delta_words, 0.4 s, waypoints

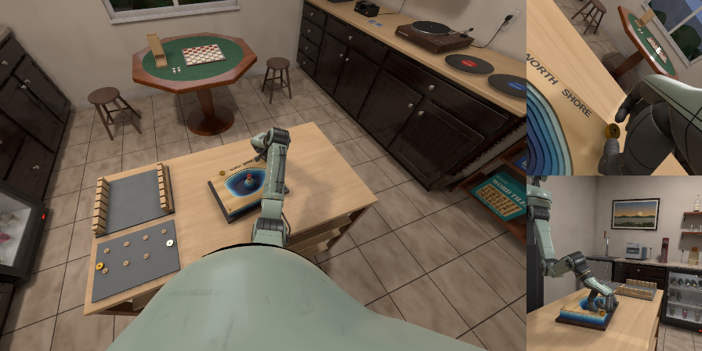R -8 728 658, 10 99 12, -57 -4 82, 17, tips 22 31 128, 23 81 130, 7 53 89, -14 48 80. Base. Camera 796, 0 80 59, 100 0 0

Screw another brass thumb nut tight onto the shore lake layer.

R left 2 up 1 away 3 tipaway 8 ccw 31 tipright 6 close 1t500500500i500500500m500500500r500500500 B500500500
